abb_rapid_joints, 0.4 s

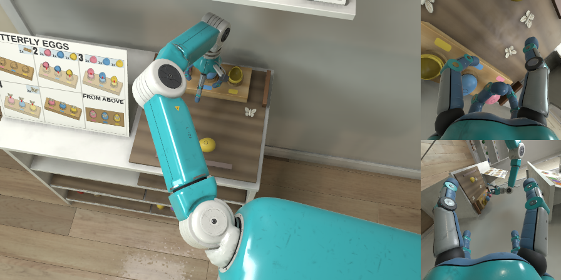R joints 46 48 -3 101 124 -84 27, 426 -189 382, -9 95 -29, 90 20 38, 126, tips 0 -73 123, 72 0 123, 0 72 123, -72 0 123. L joints 94 59 -112 67 116 -78 18, 523 412 120, -19 9 -98, -98 -1 19, 44, tips 0 75 123, 35 0 123, 0 17 79, -45 0 123. Torso joints 441. Base. Camera -126 234 1221, 39 9 -92, 26 -97 1
T_ROB_R: MoveAbsJ [46.2,48.4,-3.0,101.2,124.1,-84.4,27.3], vmax, fine, tool0;
T_ROB_R: g_MoveTo 126.1;
T_ROB_R: Set_thumb [0.0,-72.6,123.2];
T_ROB_R: Set_index [72.4,0.0,123.3];
T_ROB_R: Set_middle [0.0,72.4,123.3];
T_ROB_R: Set_ring [-72.4,0.0,123.3];
T_ROB_L: MoveAbsJ [94.0,58.5,-111.9,67.0,115.9,-78.2,18.4], vmax, fine, tool0;
T_ROB_L: g_MoveTo 44.3;
T_ROB_L: Set_thumb [0.0,74.8,122.6];
T_ROB_L: Set_index [35.2,0.0,123.2];
T_ROB_L: Set_middle [0.0,17.1,79.1];
T_ROB_L: Set_ring [-45.0,0.0,123.1];
Set_torso [441.0];
Set_base [0.0,0.0,0.0];

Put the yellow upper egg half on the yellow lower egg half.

T_ROB_R: MoveAbsJ [46.2,48.4,-3.0,101.2,124.1,-84.4,27.2], vmax, fine, tool0;
T_ROB_L: MoveAbsJ [95.3,57.6,-113.4,78.6,112.4,-85.5,5.2], vmax, fine, tool0;
T_ROB_L: g_MoveTo 44.8;
T_ROB_L: Set_index [35.3,0.0,123.1];
T_ROB_L: Set_middle [0.0,17.2,79.4];
T_ROB_L: Set_ring [-45.1,0.0,123.0];
Set_base [-0.1,0.0,0.0];
